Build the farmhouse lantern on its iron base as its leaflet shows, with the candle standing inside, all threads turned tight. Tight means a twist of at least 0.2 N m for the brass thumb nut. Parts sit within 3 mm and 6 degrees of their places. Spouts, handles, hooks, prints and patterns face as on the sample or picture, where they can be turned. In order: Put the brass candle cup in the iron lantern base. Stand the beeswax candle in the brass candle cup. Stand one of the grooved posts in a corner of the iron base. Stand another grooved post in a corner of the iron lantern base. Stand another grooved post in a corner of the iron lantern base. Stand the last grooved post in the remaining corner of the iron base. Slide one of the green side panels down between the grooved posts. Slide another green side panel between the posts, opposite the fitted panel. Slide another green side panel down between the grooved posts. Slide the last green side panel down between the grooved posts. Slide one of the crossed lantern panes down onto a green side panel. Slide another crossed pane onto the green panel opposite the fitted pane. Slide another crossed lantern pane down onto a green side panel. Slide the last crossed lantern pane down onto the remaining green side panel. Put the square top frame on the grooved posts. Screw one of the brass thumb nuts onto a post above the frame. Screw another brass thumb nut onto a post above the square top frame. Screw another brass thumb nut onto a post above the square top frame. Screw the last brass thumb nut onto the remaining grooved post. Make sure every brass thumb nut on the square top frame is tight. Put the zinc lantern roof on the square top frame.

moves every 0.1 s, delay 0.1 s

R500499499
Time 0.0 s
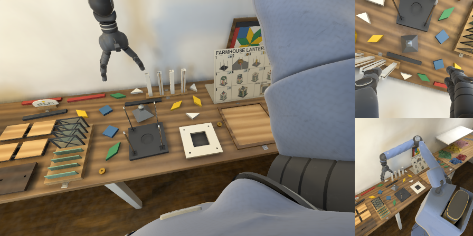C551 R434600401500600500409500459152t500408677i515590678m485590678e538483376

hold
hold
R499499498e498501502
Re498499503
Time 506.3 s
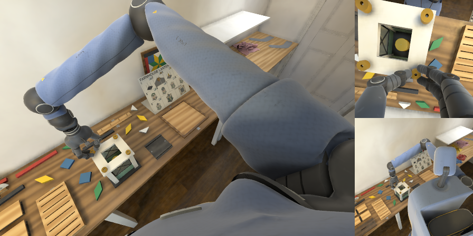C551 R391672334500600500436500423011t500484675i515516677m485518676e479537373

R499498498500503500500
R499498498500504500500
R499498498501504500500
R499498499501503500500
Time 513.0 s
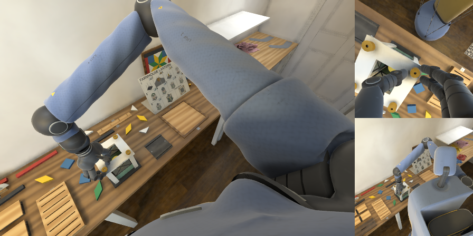C551 R413671310500600500469500405029t500474676i515524678m485525678e483536375

hold
R499500499t500504500i500495500m500495500
R499501499m500494500
R499501499t500504500i500494500m500494500
Rt500504500i500495500m500499499
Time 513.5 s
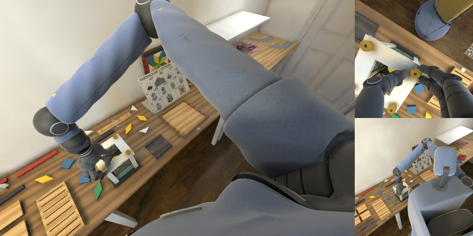C551 R413672311500600500469500405023t500477676i515521678m485522679e483536375

Rt500504500i500495500m500500499
R500500500500500500500t500504500i500499500
Rt500509496i500491497m500490497
R500500499500504500500t500519491i500482493m500482494e502500501
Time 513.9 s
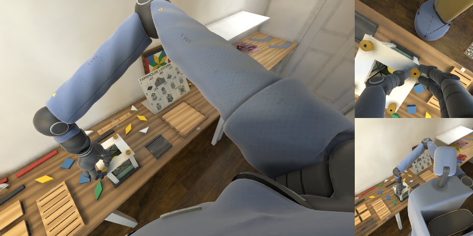C551 R413672311500600500469500405018t500480677i515519679m485522678e483536375

R500500498500508500500t500527486i500475489m500477491e500501500
R500500498501512500500t500524488i500477490m500483493
R500500498501514500500m500483493
R500499498500515500500t500526486i500477490m500481492
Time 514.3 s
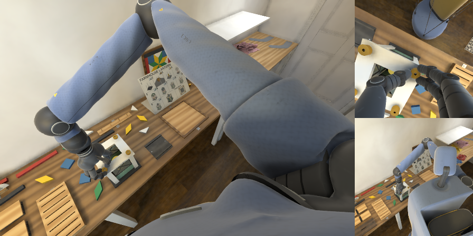C551 R413673311500600500459500409011t500483675i515517677m485516676e483537375

R500499498500515500500
R500499498501511500500
R499499498501507500500m500480492
R499499498500505500500
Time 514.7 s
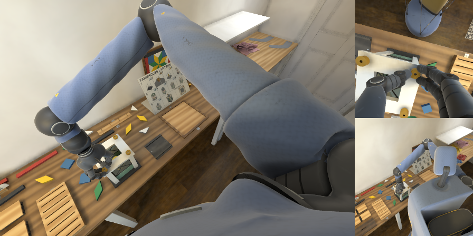C551 R413673310500600500442500418011t500483675i515516677m485516677e484539376

R499499499500504500500
R499499499500504500500
R499499498500505500500
R499499498500505500500
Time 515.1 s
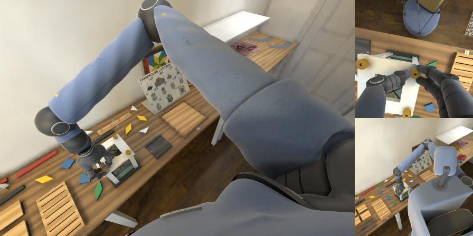C551 R413673310500600500438500421011t500483675i515516677m485516677e484540376

R499499498501504500500
R499499498501504500500
R499499498500504500500
R499499499500504500500
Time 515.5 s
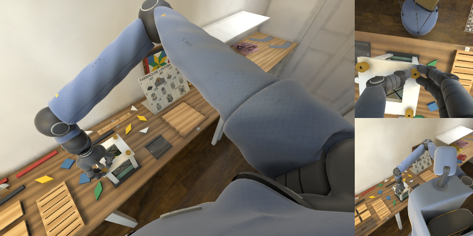C551 R413673310500600500433500425011t500483675i515516677m485516677e484541376

R499499499500504500500
R499499498500504500500
R499499498500505500500
R499499498500505499500
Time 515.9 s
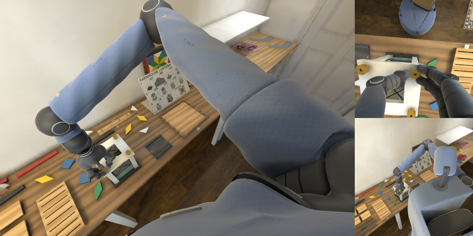C551 R413673310499600500430499429011t500483675i515516677m485516677e485541377

R499499498500504499500e500499500
R499499498501504500500
R499499498501504500500
R499499499500505500500
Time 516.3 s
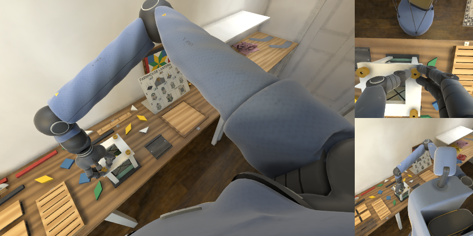C551 R413672310500600500426500433011t500483675i515516677m485516677e484540376

R499499499500505500500
R499499499500504500500
R499499499500504500500
R499499498500505500500
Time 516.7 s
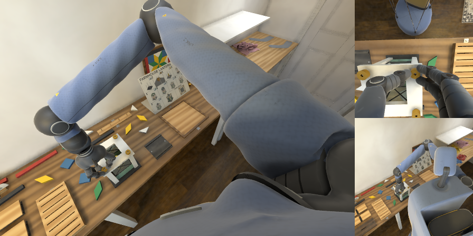C551 R413672310500600500423500437011t500482675i515515677m485516677e485541377

R499499498501505500500
R499499499501504500500
R499499499500504499500
R499499499500505499500
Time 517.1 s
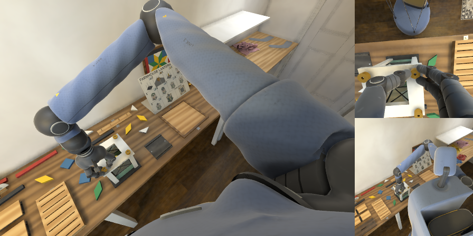C551 R413672310499600500419500441011t500482675i515515677m485516677e485542377

R499499498500505500500
R500499499500498500500
hold
hold
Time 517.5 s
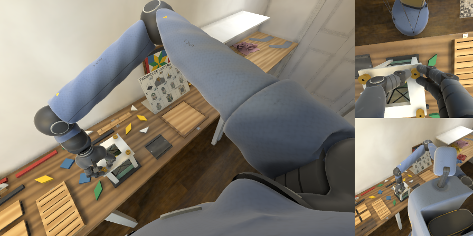C551 R413672310500600500419500442011t500483675i515516677m485516677e485542377

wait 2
Rt500514494i500489496m500489496
Rt500499500i500499500m500499500
Rt500499500i500501500m500501500
Rt500498500i500502500m500502500
Rt500497500i500503500m500503500
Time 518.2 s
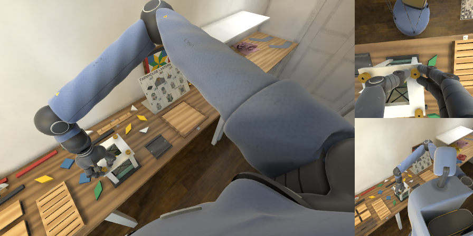C551 R413672310500600500419500441014t500481676i515517678m485517677e485542377

Rt500495500i500507500m500505500
Rt500495500i500508500m500506500
Rt500496501i500508500m500505501
hold
